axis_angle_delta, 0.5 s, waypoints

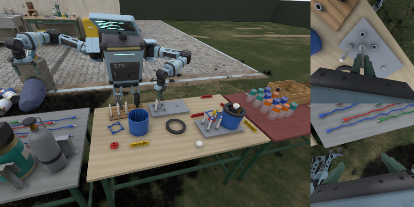R 223 -709 329, 0 0 -100, 0 -100 0, 110. L 424 256 147, 0 0 -100, -56 83 0, 11. Base. Camera 1403 -49 833, -78 21 -59, 23 97 4

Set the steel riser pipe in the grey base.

right position: 0.0 0.0 0.0; rotation: 0.64 0.68 -0.36 0.1
left position: 0.0 -0.1 0.0; rotation: 0.00 0.00 -1.00 66.1; gripper: 0.0
